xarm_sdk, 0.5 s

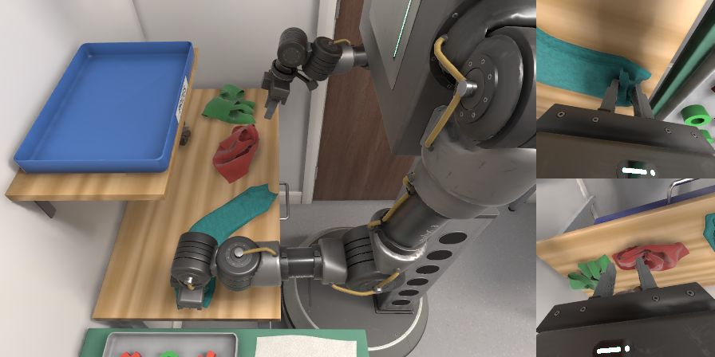R 325 -270 871, 30 0 -95, -1 100 0, 36. L 486 236 777, 21 -5 -98, 1 100 -5, 25. Base. Camera 293 516 1557, 3 -61 -79, -100 -2 -2
right.set_servo_cartesian([325.0, -269.6, 871.2, -179.9, 17.7, -179.6])
right.set_gripper_position(275)
left.set_servo_cartesian([486.2, 236.3, 777.2, -177.1, 12.0, -179.8])
left.set_gripper_position(194)
base.move(0.0, 0.0, 0.0)

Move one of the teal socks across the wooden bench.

right.set_servo_cartesian([325.4, -269.7, 871.2, -179.9, 17.7, -179.6])
left.set_servo_cartesian([485.8, 230.3, 774.2, -175.2, 12.0, -179.9])
left.set_gripper_position(126)
base.move(0.1, 0.0, 0.0)
